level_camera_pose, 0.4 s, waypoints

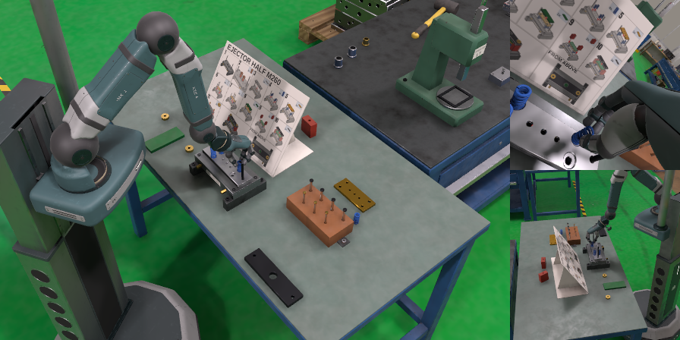R -59 1286 1265, 2 100 4, 87 -3 49, 11, tips 15 34 124, 24 60 126, 6 60 126. Base. Camera 1411, 0 72 69, 100 1 0
R485822566502600504587497549011t500500500i500500500m500500500 B500500500

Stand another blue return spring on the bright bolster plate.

R485822566502600503587497550025t500493500i500507500m500506500
